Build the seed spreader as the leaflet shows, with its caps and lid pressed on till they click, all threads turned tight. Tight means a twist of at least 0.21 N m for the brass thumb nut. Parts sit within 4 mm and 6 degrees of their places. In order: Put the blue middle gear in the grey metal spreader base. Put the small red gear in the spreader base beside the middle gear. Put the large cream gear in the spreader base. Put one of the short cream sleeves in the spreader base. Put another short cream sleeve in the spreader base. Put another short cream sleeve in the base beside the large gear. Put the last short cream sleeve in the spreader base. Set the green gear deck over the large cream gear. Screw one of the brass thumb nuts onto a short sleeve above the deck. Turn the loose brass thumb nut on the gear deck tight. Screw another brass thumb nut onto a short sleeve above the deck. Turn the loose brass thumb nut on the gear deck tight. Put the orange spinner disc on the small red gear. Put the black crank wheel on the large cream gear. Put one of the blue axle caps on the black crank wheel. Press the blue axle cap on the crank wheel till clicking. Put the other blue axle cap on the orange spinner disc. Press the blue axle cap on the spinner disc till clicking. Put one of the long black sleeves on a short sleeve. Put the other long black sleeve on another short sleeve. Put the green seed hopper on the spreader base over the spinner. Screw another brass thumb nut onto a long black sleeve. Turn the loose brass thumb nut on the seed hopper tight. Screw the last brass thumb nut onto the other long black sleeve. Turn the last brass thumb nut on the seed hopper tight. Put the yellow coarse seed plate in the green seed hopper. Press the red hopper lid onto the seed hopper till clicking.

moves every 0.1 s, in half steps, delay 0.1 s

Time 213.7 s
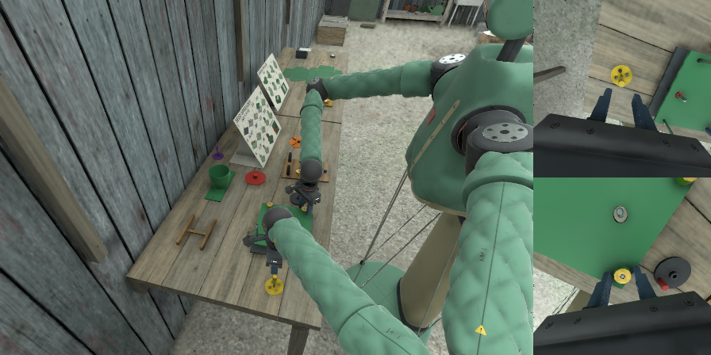C541 R547724451500600500439500579038e570643573 L513705373500600501515499599036e571612266

R502496501500386500500
R502496501500384500500
R504498502500386500500e471446482
R504496502500384500500
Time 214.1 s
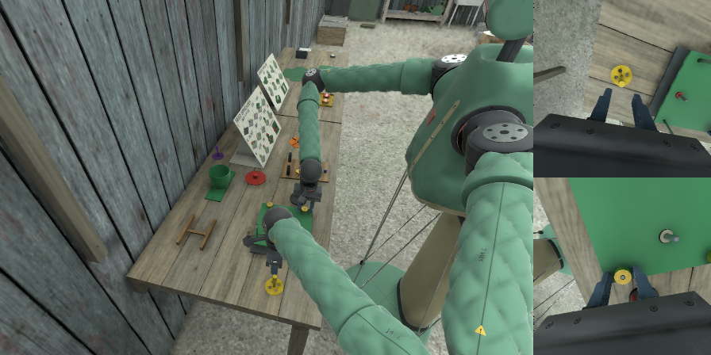C541 R547724451500600500400500506038e564631571 L513705373500600501515499599036e571613266

R502496501500386500500
R502496501500384500500e473448474
R502496501500386500500
R502496501500386500500
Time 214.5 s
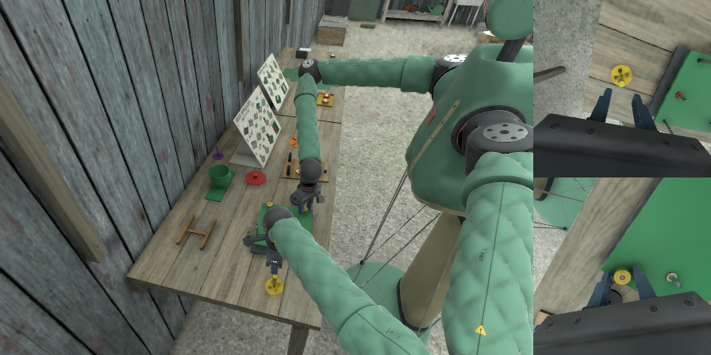C541 R547724451500600500429500430038e558619567 L513705373500600501515499599036e571613266

R504498502500386500500e476450471
R503498504499384502500
R502496501500386500500
R503496499500386500500e479452465
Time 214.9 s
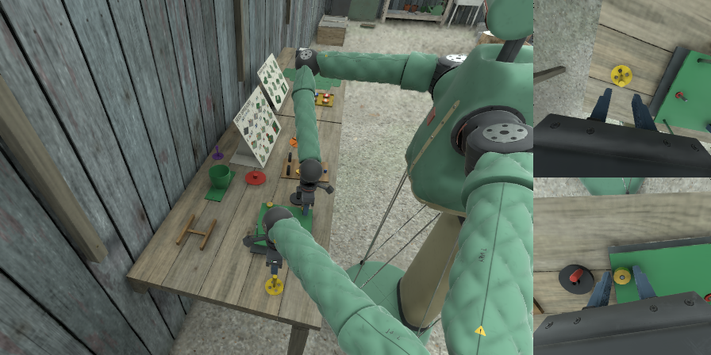C541 R547724451500600500505500400038e554608562 L513705373500600501515499599036e571613266

R502496501500386500500
R504498502500386500500
R503498504500392500462
R502496501500432500500
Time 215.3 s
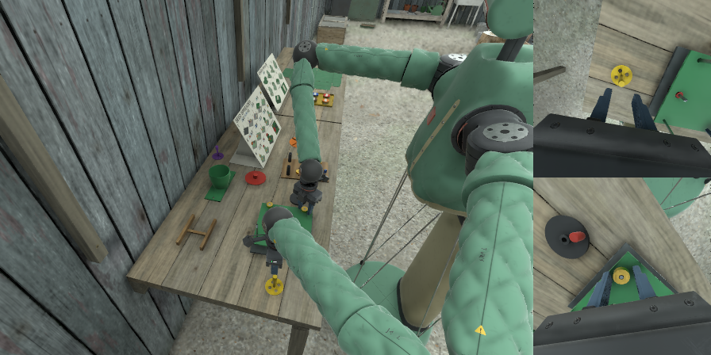C541 R547724451500600500578500437038e550597555 L513705373500600501515499599036e571612266

R502498501500474500500
hold
hold
hold
R504498500500548500500e503520508
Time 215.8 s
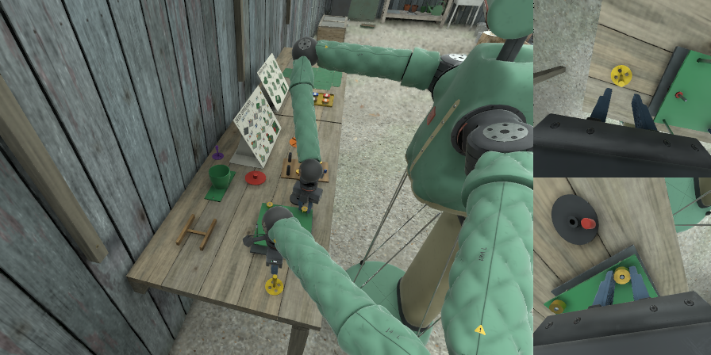C541 R547724451500600500589500454027e549594553 L513704373500600501515499599036e571612266

R504498500500594500500
R504498500498614499500
R504498500498616499500
R504498500499618502500e517558526
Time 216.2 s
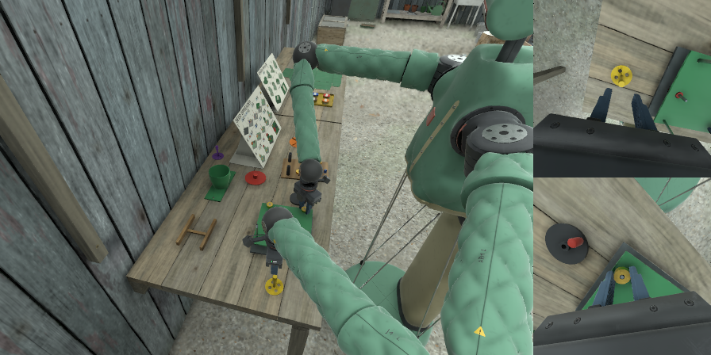C541 R547724451500600500554500416027e551600557 L513705373500600501515499599036e571613266

R503498499499616502500
R503498499498618499500e518556522
R503498499498618499500
R504498500500618500500
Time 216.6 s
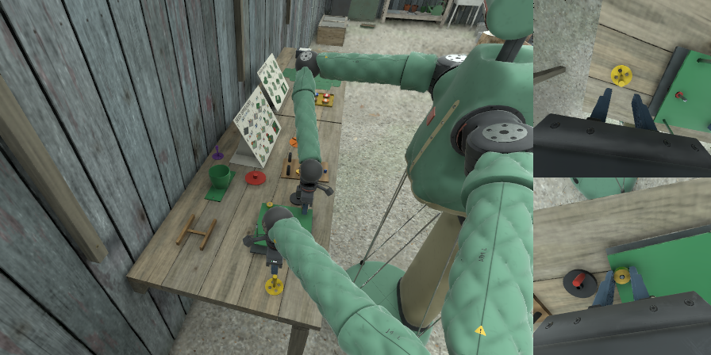C541 R547724451500600500472500404026e555611563 L513704373500600501515499599036e571612266

R504498502500614500500
R504498502497618501500e524560518
R504498502497616501500
R504498500500616500500
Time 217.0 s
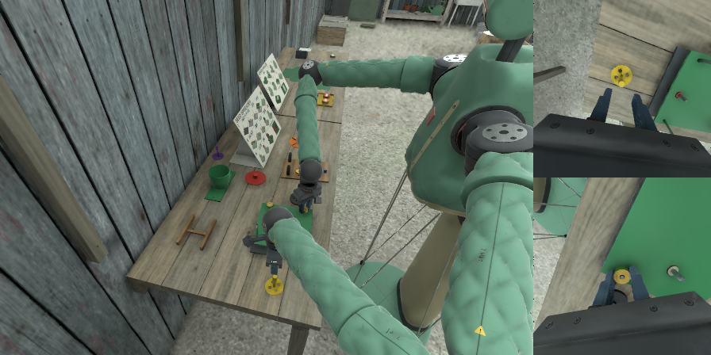C541 R547724451500600500409500458026e560622568 L513705373500600501515499599036e571612266

R504498500500614500500e523558509
R504498500500618500500
R504498500498618499500
R504498500498616499500e528558507
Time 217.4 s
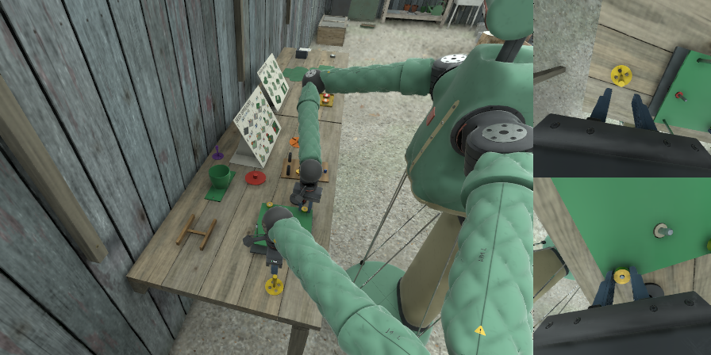C541 R547724451500600500408500540026e565634571 L513705373500600501515499599036e571613266

R504498500500616500500
R504498500500616500500
R504498500497614501500e532562502
R504498500497616501500
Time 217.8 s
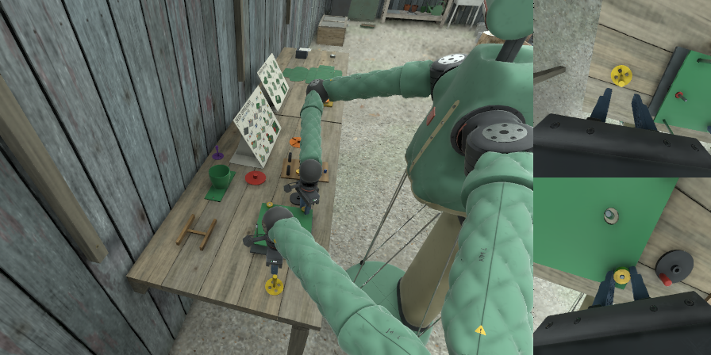C541 R547724451500600501469499595026e572647573 L513705373500600501515499599036e571613266

R504498500498614499500
R504498500498616499500e535562492
R504498500498618499500
R504498500500618500500e536562489
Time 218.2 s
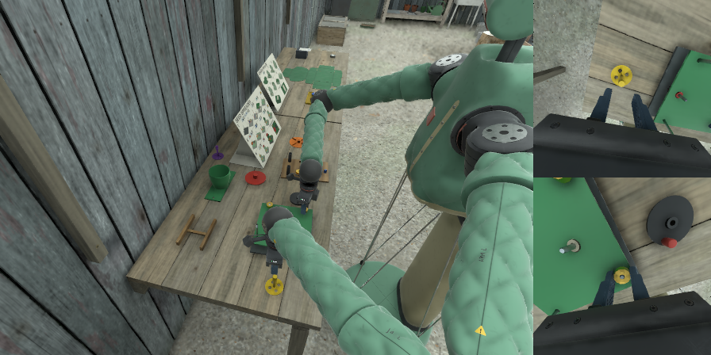C541 R547724451500600500550500586026e579659573 L513704373500600501515499599036e571613266

R504498500500610500500
R504498500500570500500
hold
hold
